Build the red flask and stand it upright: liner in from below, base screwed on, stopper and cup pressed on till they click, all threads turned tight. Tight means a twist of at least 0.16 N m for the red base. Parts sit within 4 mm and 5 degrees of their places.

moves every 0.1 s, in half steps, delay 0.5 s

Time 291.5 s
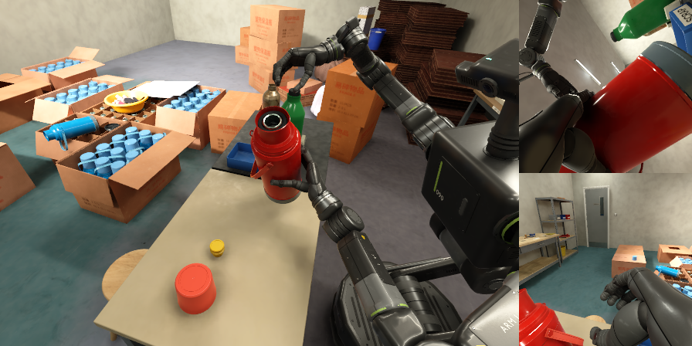C538 R523560425458572445409470530040t514519625i521574625m504574626r488575621l473577609e614571496 L521609390408497538464538415096t501502623i522373611m505373614r488375610l472382591e572617274

R502498501510482514500 L505530504487506508500e498504506
R502498501507486511500 L505532504e500524506
L504528501e503532503
L504526499e504536501
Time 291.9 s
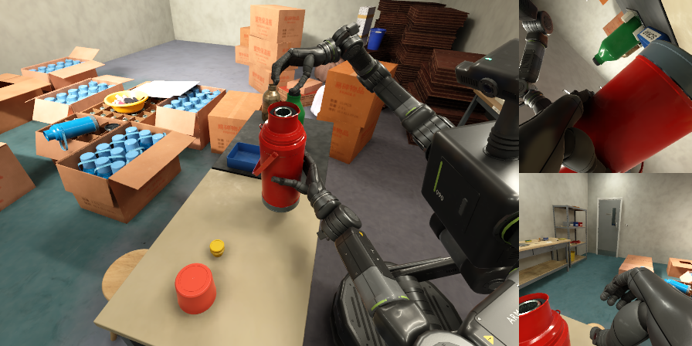C538 R523561427458572444409462519040t514519625i521574625m504574626r488575621l473577609e616574497 L522613393411494546454511412096t501502623i522372610m505373614r488374610l472382591e570607273

L503520497e506532502
L503510499
hold
L503498499
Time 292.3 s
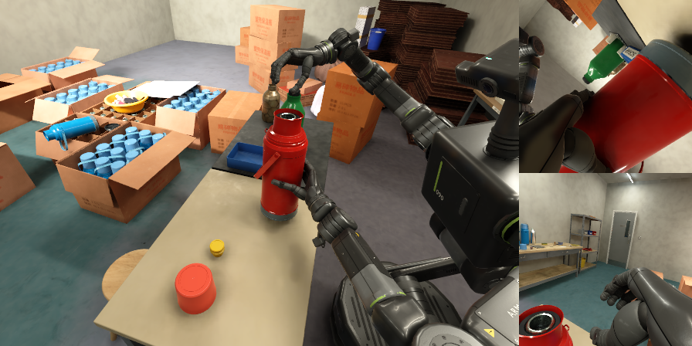C538 R523561428458572444412453506040t514519625i521574625m504574626r488575621l473577609e617576499 L523620394414495551449497414096t501501623i522372610m505373614r488374610l472382591e570606274

hold
hold
hold
hold
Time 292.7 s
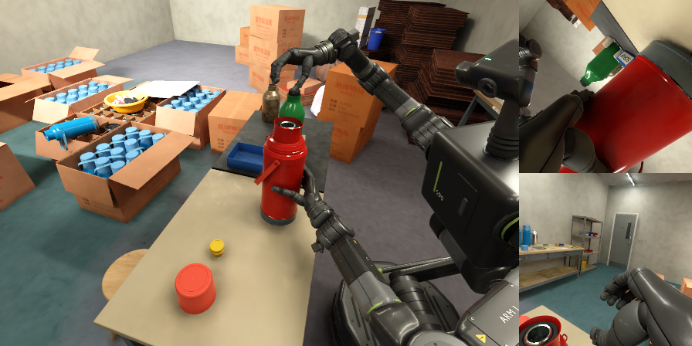C538 R523561428458571444412453506040t514519625i521574625m504574626r488575621l473577609e617577499 L523626394414495551449498414096t501501623i522372610m505373614r488374610l472382591e570612274

R502496494
hold
hold
hold
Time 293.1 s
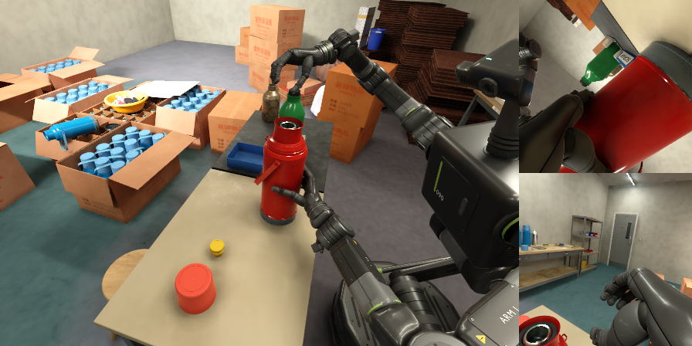C538 R523561428458571444412453506040t514519625i521574625m504574626r488575621l473577609e617577499 L523626394414494551449498414096t501501623i522372610m505373614r488374610l472382591e571612274

L503500499t498476502i500508505m499506502r500505503l500501501
Lt499492501i500503502m500502501r500502501
L504500501t500501500i500499500m500499500r500499500l500500499
L506498502t499501500i500499499m500499499r500499499l500499499
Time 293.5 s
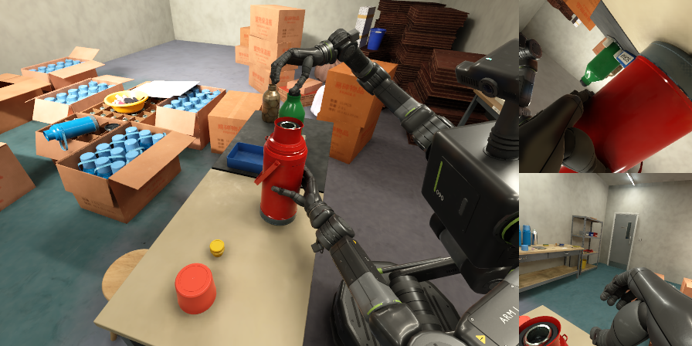C538 R522561427458571444412453506040t514519625i521574625m504574626r488575621l473577609e617577499 L523626394414495551449498414096t501501623i522372610m505373614r488374610l472381591e571612274

R503498499 L510496501t499501500i500498498m500498498r500498498l500498498
L516494502t499500499i500497497m500497497r500497497
L530492498t502509496i500496496m500495495r500495495l498494493
L542490489t508520490i500500499m500498497r500497497
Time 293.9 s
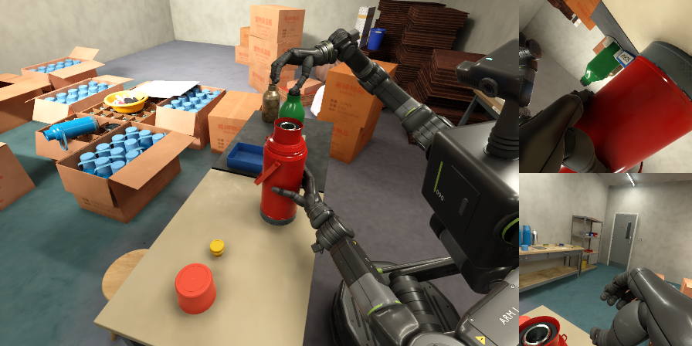C538 R523561427458571444412453506040t514519625i521574625m504574626r488575621l473577609e617576499 L523626394414494551449498414096t501503623i521371610m505372613r488373610l471381591e571613274

L553484476t512525487i500502500m500501498r500499498
L558478467t510519490i500503501r500501500l500499499e511460468
L557472465i500502501e514460467
L551470469t505505496m499501500
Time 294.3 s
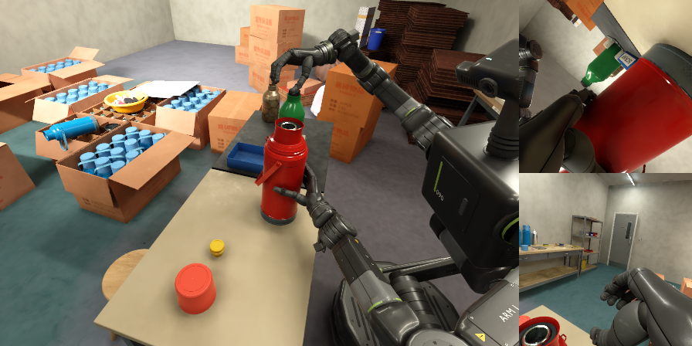C538 R522561428458571444412453506040t514519625i521574625m504574626r488575621l473577609e617577499 L525626395414495551449498414096t501507622i522368607m505370611r488371607l471380589e570611275

L530480481t502503498r500501500
L511492493
hold
hold
